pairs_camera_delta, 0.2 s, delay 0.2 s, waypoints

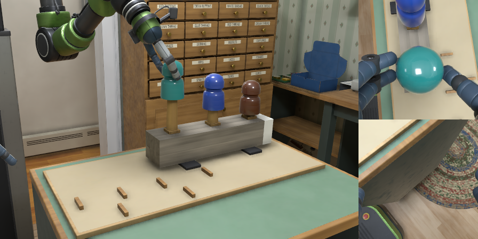R -378 105 775, 55 82 13, -13 24 -96, 126, tips 0 -75 146, 12 74 147, -12 74 147. L -20 -118 938, 46 77 45, 32 33 -89, 51, tips 0 35 145, 12 -33 147, -12 -33 146. Base. Camera 433, 2 -95 -32

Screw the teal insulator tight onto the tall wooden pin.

R: position x=+2 y=+1 z=+0 | L: position x=+2 y=-2 z=-5 rotation rx=-0.8 ry=-5.1 rz=-3.3 grip=-19 thumb thumb_x=+0 thumb_y=-9 thumb_z=-1 index index_x=+0 index_y=+7 index_z=-1 middle middle_x=+0 middle_y=+7 middle_z=-1 | base forward=+0 left=+0 turn_left=+0.0
